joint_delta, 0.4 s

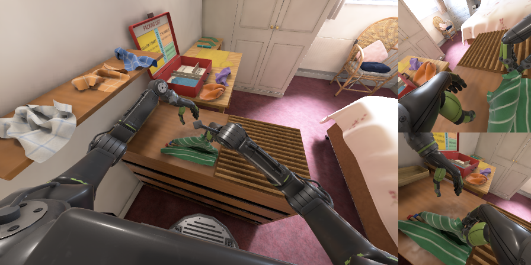R joints 43 13 -57 110 19 -85 71, 461 61 824, 0 35 -94, 100 3 1, 0, tips 15 47 121, 21 58 126, 4 54 124, -13 51 122, -27 53 109. L joints 50 28 -31 74 70 -79 -22, 572 166 822, -16 -16 -98, -69 73 -1, 59, tips 15 -10 125, 21 -84 125, 3 -84 125, -13 -84 122, -28 -87 109. Torso joints 345. Base. Head 12 50. Camera 98 17 1309, 63 13 -77, 21 -98 0

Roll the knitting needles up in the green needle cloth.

R499501497508496491502500t503517492i499483493m501497498r500500500l500500500 L502499497500499501489501t500500500i500501500m500500500r500500500l500501500 B500500500 E499500
